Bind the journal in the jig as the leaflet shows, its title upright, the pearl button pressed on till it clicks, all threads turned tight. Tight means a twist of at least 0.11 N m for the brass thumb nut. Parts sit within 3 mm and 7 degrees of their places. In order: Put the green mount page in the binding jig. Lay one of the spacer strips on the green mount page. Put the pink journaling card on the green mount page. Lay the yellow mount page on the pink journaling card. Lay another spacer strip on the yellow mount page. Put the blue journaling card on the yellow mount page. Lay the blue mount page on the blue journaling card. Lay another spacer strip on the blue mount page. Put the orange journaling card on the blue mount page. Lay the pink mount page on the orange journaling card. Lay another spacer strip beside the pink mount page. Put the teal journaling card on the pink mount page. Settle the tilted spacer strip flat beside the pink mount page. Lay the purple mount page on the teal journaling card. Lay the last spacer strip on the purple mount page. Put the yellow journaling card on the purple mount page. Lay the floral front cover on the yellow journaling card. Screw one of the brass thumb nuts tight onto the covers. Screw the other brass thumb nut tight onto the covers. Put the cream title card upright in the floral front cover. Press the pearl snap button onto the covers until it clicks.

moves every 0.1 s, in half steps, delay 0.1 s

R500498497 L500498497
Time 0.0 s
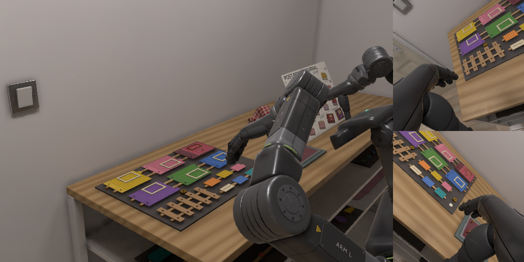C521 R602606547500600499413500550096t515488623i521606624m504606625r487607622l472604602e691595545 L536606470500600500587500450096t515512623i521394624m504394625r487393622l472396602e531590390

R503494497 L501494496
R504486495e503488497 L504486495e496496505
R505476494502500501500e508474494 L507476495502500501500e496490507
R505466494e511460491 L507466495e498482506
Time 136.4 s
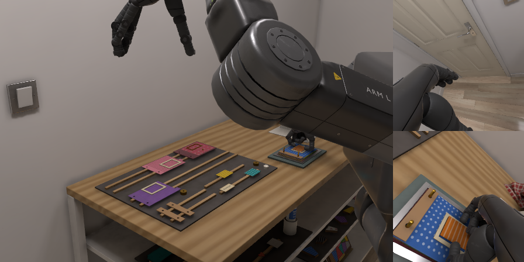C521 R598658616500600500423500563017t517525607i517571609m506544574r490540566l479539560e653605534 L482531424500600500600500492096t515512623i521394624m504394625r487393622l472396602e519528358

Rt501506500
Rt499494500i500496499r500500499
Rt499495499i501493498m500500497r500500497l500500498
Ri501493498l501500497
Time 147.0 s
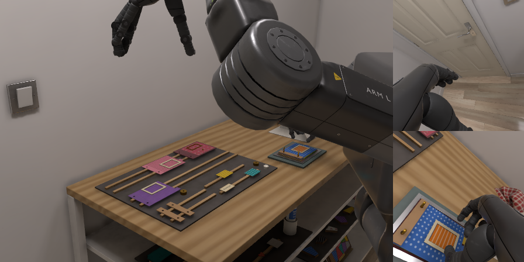C521 R598646615500600500424500565064t517504625i519595626m503570619r490540566l479539560e655604533 L482531424500600500600500492096t515512623i521394624m504394625r487393622l472396602e519528358

Ri504507499m503535506
Rt500495499i502502500m502517500
Rt500497499
Ri501502500
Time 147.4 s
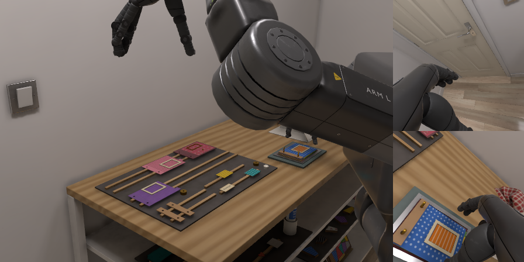C521 R598646615500600500424500565096t515489623i523604625m506606625r490540566l479539560e655604533 L482531424500600500600500492096t515512623i521394624m504394625r487393622l472396602e519528358

Ri501502500
hold
R490498496
R475496492i500501500
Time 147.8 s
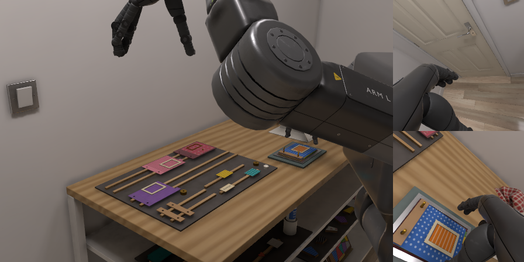C521 R598646615500600500424500565096t516488623i524605624m506606625r490540566l479539560e655604534 L482531424500600500600500492096t515512623i521394624m504394625r487393622l472396602e519528358

R451494486
R422494480
R402494475
R392494472
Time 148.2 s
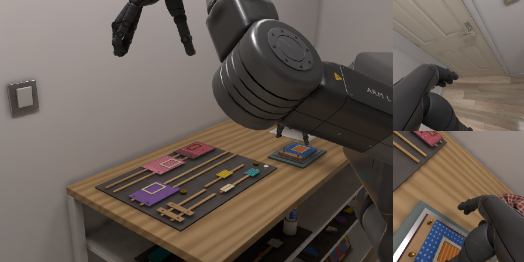C521 R584646611500600500424500565096t516488623i524606624m506606625r490540566l479539560e650605537 L482531424500600500600500492096t515512623i521394624m504394625r487393622l472396602e519528358

R392496472502500501500
R392496472
R392496472
R392496472
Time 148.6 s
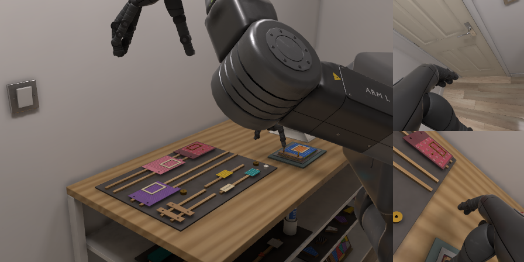C521 R561645606499600500424499565096t516488623i524606624m506606625r490540566l479539560e641608543 L482531424500600500600500492096t515512623i521394624m504394625r487393622l472396602e519528358

R392498472
R392498472
R392498472502498501500
R395498472
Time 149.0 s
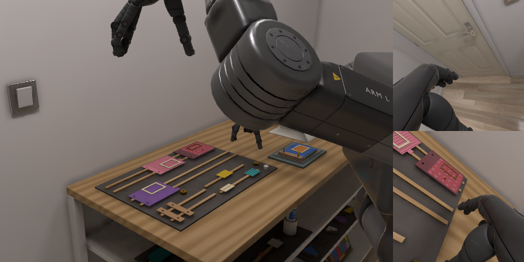C521 R536645599499600501423499564096t516488623i524606624m506606625r490540566l479539560e627609550 L482531424500600500600500492096t515512623i521394624m504394625r487393622l472396602e519528358

R393496470
R392496472
R393496473
R395496472502500504500
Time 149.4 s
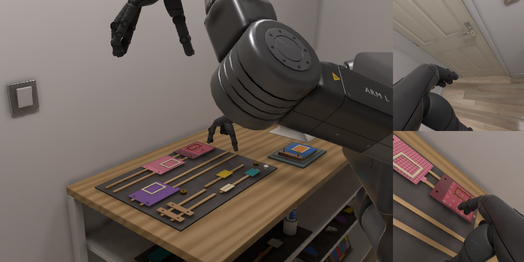C521 R516645595500600501423499564096t516488623i524606624m506606625r490540566l479539560e609609555 L482531424500600500600500492096t515512623i521394624m504394625r487393622l472396602e519528358

R393496470
R393498470
R393502470
R396508470502498501500
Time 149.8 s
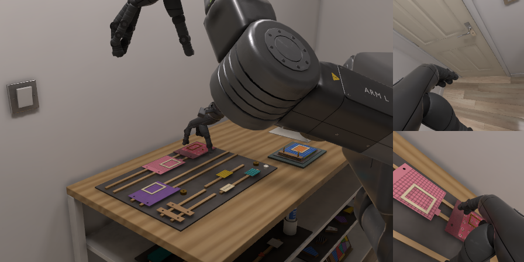C521 R494646589499600501423498564096t516488623i524606624m506606625r490540566l479539560e589610554 L482531424500600500600500492096t515512623i521394624m504394625r487393622l472396602e519528358

R399516470
R403522471
R419522474
R442516481
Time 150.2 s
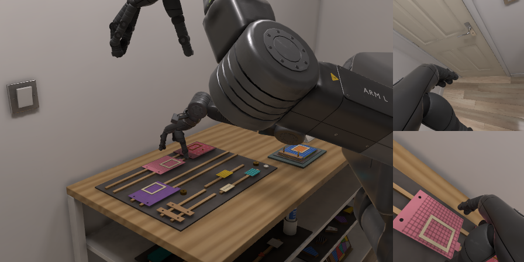C521 R473650584499600502423498564096t516488623i524606624m506606625r490540566l479539560e569610546 L481531424500600500600500492096t515512623i521394624m504394625r487393622l472396602e519528358

R468510488
hold
R500498497
hold
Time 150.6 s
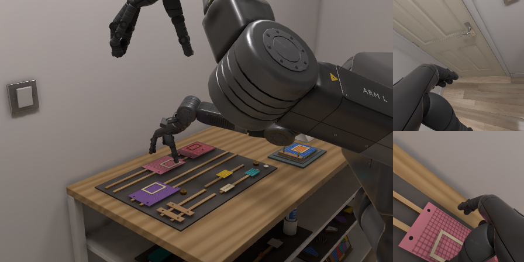C521 R469651583498600502423497563096t516488623i524606624m506606625r490540566l479539560e565609544 L482531424500600500600500492096t515512623i521394624m504394625r487393622l472396602e519528358

hold
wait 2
R505498497
hold
hold
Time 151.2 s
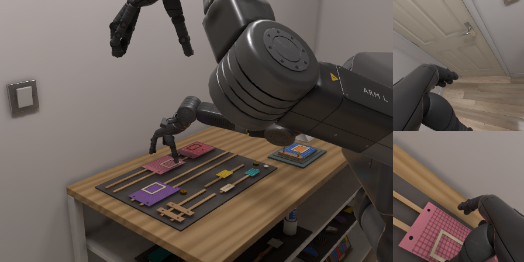C521 R469652582498600502423497563096t516488623i524606624m506606625r490540566l479539560e565610544 L481531424500600500600500492096t515512623i521394624m504394625r487393622l472396602e519528358

hold
R501504498
R503514497
R501524496
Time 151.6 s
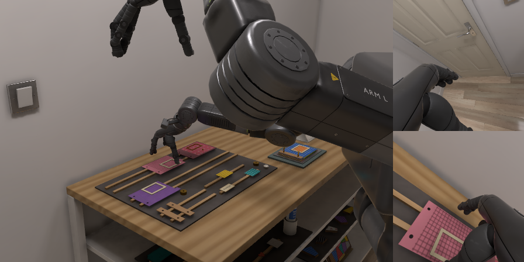C521 R469653582498600502423497563096t516488623i524606624m506606625r490540566l479539560e565610544 L481531424500600500600500492096t515512623i521394624m504394625r487393622l472396602e519528358

R501526496500500503500
R503522497
R503516497
R501508498
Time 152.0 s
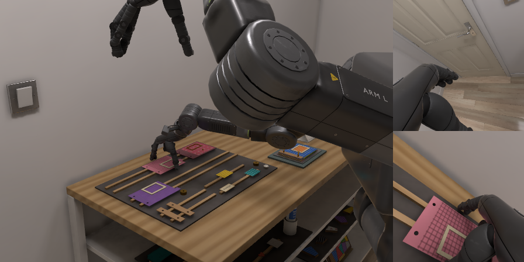C521 R469658582497600502423496563096t516488623i524606624m506606625r490540566l479539560e565611543 L481531424500600500600500492096t515512623i521394624m504394625r487393622l472396602e519528358

R501502498
hold
Rt499509502i500497501m500497500
Rt499511502i500492501m500492500
Ri500489501m500489500
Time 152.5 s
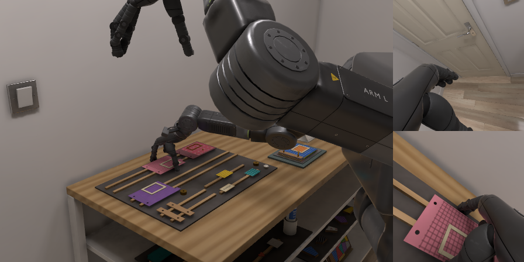C521 R469659582497600502423497563096t515491624i524602625m506603625r490540566l479539560e565611542 L482531424500600500600500492096t515512623i521394624m504394625r487393622l472396602e519528358

Rt500508501i500495500m500495500
Rt500505501i499500500m501500500
Rt500510502i500499501m500499500r500500498l500500498
Rr500500497
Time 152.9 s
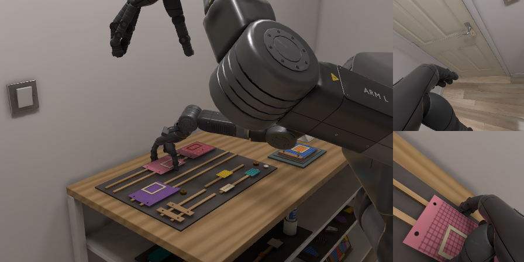C521 R469659582497600501423497563093t515492623i524600625m506600625r490540565l479539559e565611543 L481531424500600500600500492096t515512623i521394624m504394625r487393622l472396602e519528359

R501498498t500511502i500496501m500496500l501500497
Rr500500497
R501496498r500500497l501501498
Rr500500497l500500498
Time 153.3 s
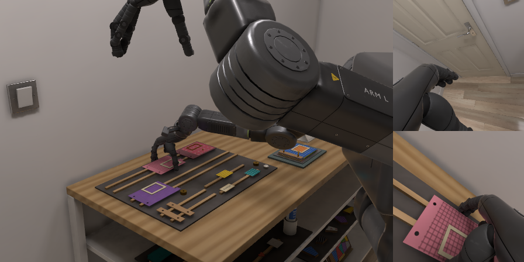C521 R469659582497600501423497563092t515493624i524599626m506599625r490540562l479539556e565611543 L481531424500600500600500492096t515512623i521394624m504394625r487393622l472396602e519528359

R501494498
R501492498r499501498l500501498
R501486498
R503478500
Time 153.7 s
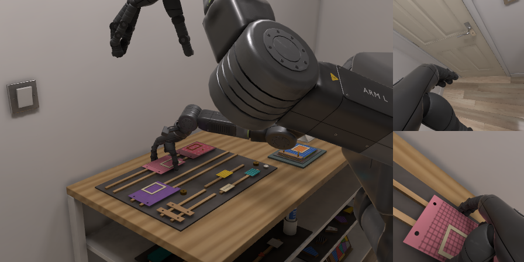C521 R469658582497600502423497563091t515493624i524600625m506600625r490541559l479540554e565611543 L481531424500600500600500492096t515512623i521394624m504394625r487393622l472396602e519528358

R503470500
R503466497
R501474496
hold
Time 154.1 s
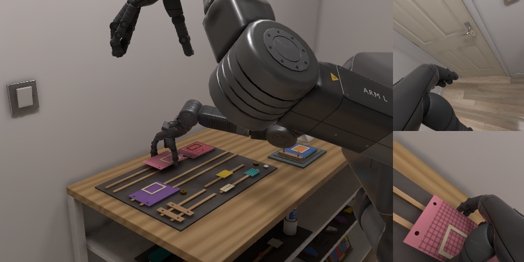C521 R469653582497600502423496563091t515493624i524600625m506600625r490541559l479541553e566610544 L481531424500600500600500492096t515512623i521394624m504394625r487393622l472396602e519528358

hold
hold
R514492502
R533484508
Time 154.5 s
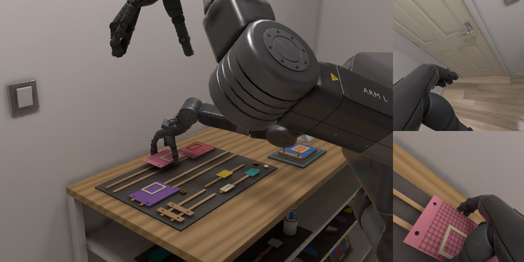C521 R470652582497600502423496563091t515493624i524600625m506600625r490541559l479541553e567610544 L481531424500600500600500492096t515512623i521394624m504394625r487393622l472396602e519528358

R562474514
R585466518
R599470523
R606478524
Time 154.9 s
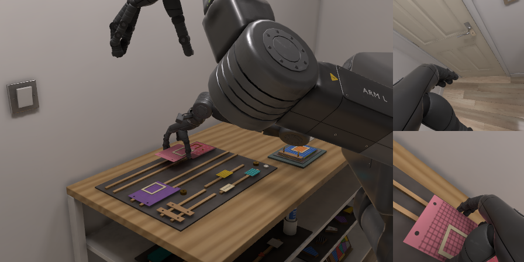C521 R486647586496600502423496563091t515493624i524600625m506600625r490541559l479541553e583611551 L482531424500600500600500492096t515512623i521394624m504394625r487393622l472396602e519528358

R606488524
R606494524t501509502m499496501r500501499
R608496525
R611496525
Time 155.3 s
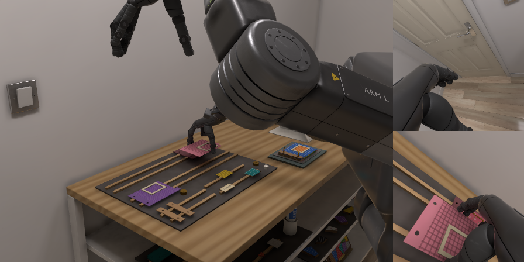C521 R508645592496600502423496563091t515494624i524600625m506600625r490542558l479541553e604609555 L482531424500600500600500492096t515512623i521394624m504394625r487393622l472396602e519528358

R609498524
R608498525
R608498525
R608498525500502497500
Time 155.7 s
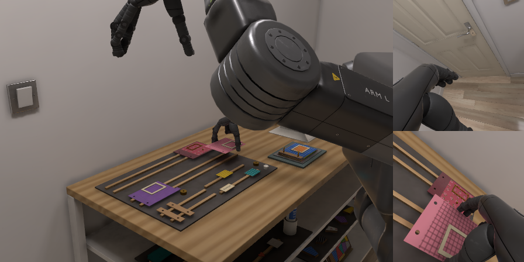C521 R534645598496600502423496563091t515494624i524600625m505600625r490542558l479541553e624608552 L482531424500600500600500492096t515512623i521394624m504394625r487393622l472396602e519528358

R608500525
R605500526
R606498524
R606498524500500500500t499508501i500495501
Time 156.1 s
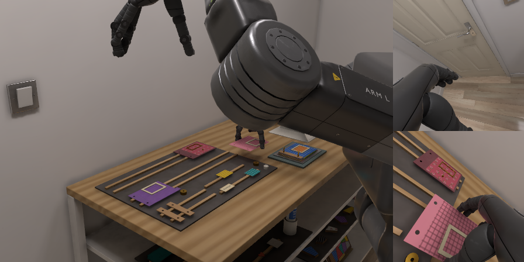C521 R553645604497600502423496564091t515494624i524600625m505600625r490542558l479541553e639607545 L482531424500600500600500492096t515512623i521394624m504394625r487393622l472396602e519528358

R605498526
R606500524
R606502524
R605506526
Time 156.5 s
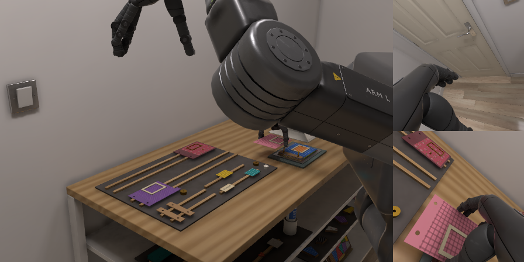C521 R576646609497600502423496564091t514493624i524600625m505600625r490542558l479541553e650605538 L482531424500600500600500492096t515512623i521394624m504394625r487393622l472396602e519528358

R601510524
R595512522
R573510516
R545506510e504502490
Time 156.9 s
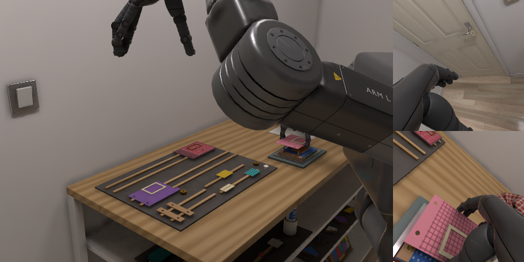C521 R595648614496600502423496564091t514493624i524600625m505600625r490542558l479541553e656603533 L482531424500600500600500492096t515512623i521394624m504394625r487393622l472396602e519528358

R519502503e497508495
hold
R498498499
hold
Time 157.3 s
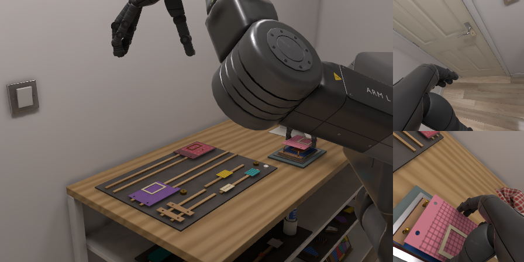C521 R598649615497600502423496564091t514493624i524600625m505600625r490542558l479541553e656604532 L482531424500600500600500492096t515512623i521394624m504394625r487393622l472396602e519528358

R497498497
R486500488503502497500
R477504480505502494500
R482504484
R492504493
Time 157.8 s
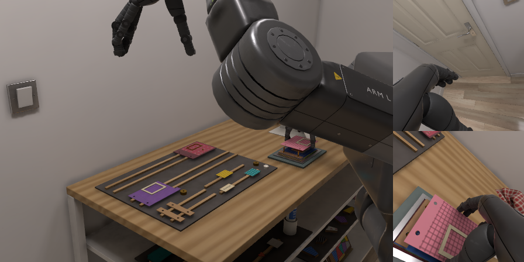C521 R596649613499600504424497565091t514493624i524600625m505600625r490542558l479541553e656605530 L482531424500600500600500492096t515512623i521394624m504394625r487393622l472396602e519528358

hold
hold
hold
hold
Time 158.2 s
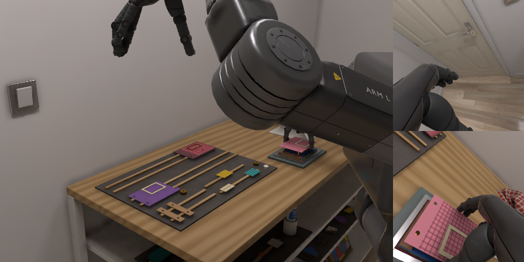C521 R596650613499600504424497565091t514493624i524600625m505600625r490542558l479541553e656605530 L482531424500600500600500492096t515512623i521394624m504394625r487393622l472396602e519528358

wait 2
R497496497
R496496499
hold
R497498497
hold
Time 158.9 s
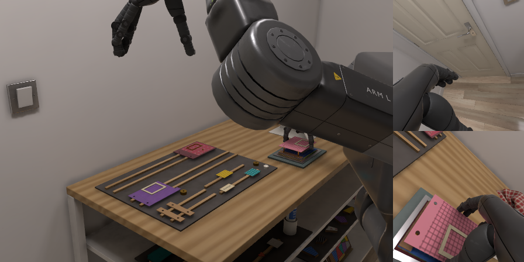C521 R595650612499600504424497565091t514493624i524600625m505600625r490542558l479541553e656605531 L482531424500600500600500492096t515512623i521394624m504394625r487393622l472396602e519528358

hold
R498500499500498500500t501508501i499495501m501496500
R500502497
R500504497
R500508497
